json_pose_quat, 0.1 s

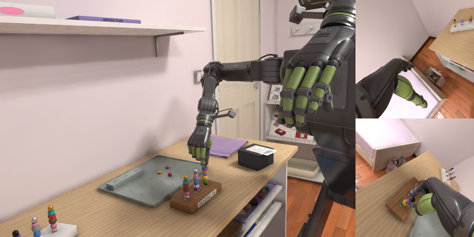R 358 -275 116, 0 0 -100, 83 56 0, 7, tips 15 31 124, 16 63 125, 6 44 70, -10 41 62, -21 40 56. L 509 227 404, 0 0 -100, -100 0 0, 96, tips 15 12 123, 21 -106 124, 4 -106 125, -13 -107 122, -28 -104 102. Base. Camera 933 502 511, -51 -83 -22, -84 53 -7
{"right": {"position": [0.358, -0.275, 0.116], "rotation": [0.000, 0.469, 0.883, 0.001], "gripper": 0.007, "thumb": [0.015, 0.031, 0.124], "index": [0.016, 0.063, 0.125], "middle": [0.006, 0.044, 0.070], "ring": [-0.010, 0.041, 0.062], "little": [-0.021, 0.040, 0.056]}, "left": {"position": [0.509, 0.227, 0.404], "rotation": [0.001, 0.707, -0.707, -0.001], "gripper": 0.096, "thumb": [0.015, 0.012, 0.123], "index": [0.021, -0.106, 0.124], "middle": [0.004, -0.106, 0.125], "ring": [-0.013, -0.107, 0.122], "little": [-0.028, -0.104, 0.102]}, "base": [0.000, 0.000, 0.000]}

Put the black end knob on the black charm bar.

{"right": {"gripper": 0.005, "thumb": [0.005, 0.033, 0.124], "index": [0.026, 0.061, 0.125], "middle": [0.006, 0.044, 0.072], "ring": [-0.010, 0.041, 0.063], "little": [-0.021, 0.040, 0.057]}, "left": {"rotation": [0.000, 0.707, -0.707, 0.000]}}
